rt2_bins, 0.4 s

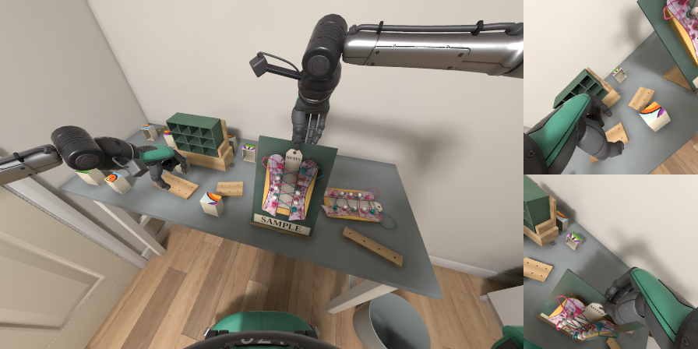R 487 -92 271, -20 4 -98, 95 -23 -20, 0, tips 16 37 124, 22 51 125, 4 51 126, -12 51 121, -27 52 109. L 467 251 168, 9 -4 -100, -90 43 -9, 33, tips 15 -13 124, 15 -80 125, 6 -43 75, -10 -40 67, -21 -39 60. Base. Head 0 41. Camera 121 0 538, 69 0 -72, 0 -100 0

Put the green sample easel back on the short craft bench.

0 130 128 127 128 128 128 249 127 111 135 130 139 132 128 134 130 128 132 130 128 130 128 128 128 128 128 128 128 166 128 128 128 128 128 128 128 128 128 128 128 128 128 128 128 128 128 128 128 128
